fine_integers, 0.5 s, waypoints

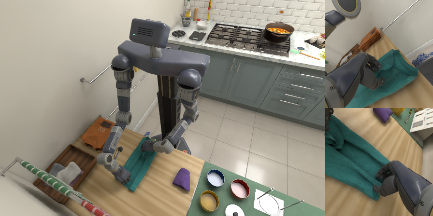R 511 -51 812, -1 -26 -97, 4 96 -26, 25, tips 15 27 125, 21 67 126, 4 67 125, -12 67 122, -28 69 109. L 280 12 825, 0 -22 -98, 1 98 -22, 29, tips 15 -25 124, 21 -69 125, 4 -69 125, -13 -69 122, -28 -72 109. Base. Camera 718 398 1899, -58 -33 -75, -43 90 -6
51113,-5082,81199,-665,-31068,4115,2512,1473,2687,12466,2092,6672,12551,426,6728,12509,-1238,6729,12192,-2783,6905,10895,28016,1226,82525,185,31218,-3400,2913,1493,-2484,12405,2120,-6893,12511,417,-6900,12502,-1267,-6912,12164,-2760,-7178,10913,0,0,0

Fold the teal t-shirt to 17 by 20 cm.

51010,-2869,81099,-660,-31323,911,2612,1466,2613,12476,2094,6665,12553,411,6760,12525,-1202,6706,12196,-2775,6912,10892,28061,4857,82522,134,31412,-101,3009,1481,-2416,12410,2162,-6928,12486,420,-6906,12507,-1275,-6918,12120,-2763,-7182,10910,-5,4,-1
